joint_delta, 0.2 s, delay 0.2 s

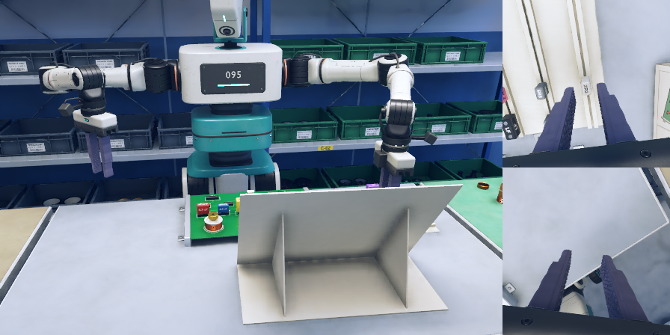R joints 80 88 -69 124 -84 99 80, 330 -390 958, 0 0 -100, -69 -73 0, 40. L joints 102 51 -111 78 -80 80 -65, 532 364 892, 0 0 -100, 100 0 0, 30. Torso joints 340. Base. Camera 1439 -119 1423, -91 12 -40, 14 99 0

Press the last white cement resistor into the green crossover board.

R500499500500500500500500 L492501498501494489502500 B500500500
